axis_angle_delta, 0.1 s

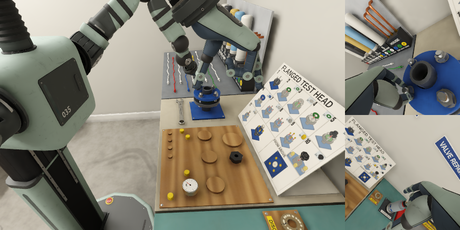R 509 -104 427, -1 0 -100, 100 1 -1, 61, tips 13 -11 103, 13 89 104, 5 37 62, -9 34 56. L 460 467 115, 0 0 -100, -56 -83 0, 5, tips 14 -27 104, 13 -52 106, 6 -37 59, -8 -34 52. Base. Camera 464 -390 573, -14 79 -59, 99 13 -6

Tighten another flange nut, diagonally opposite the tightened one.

right position: 0.0 0.0 0.0; gripper: 6.1; thumb: 0.0 0.0 0.0; index: 0.0 -0.1 0.1; middle: 0.0 0.0 0.0; ring: 0.0 0.0 0.0
left position: -0.1 0.0 0.0; rotation: -0.01 0.00 -1.00 12.0; gripper: 0.0; thumb: 0.4 -3.3 -1.9; index: 0.8 3.5 -2.1; middle: 0.0 0.0 -0.2; ring: 0.0 0.0 -0.1
base: 0.0 0.0 0.0
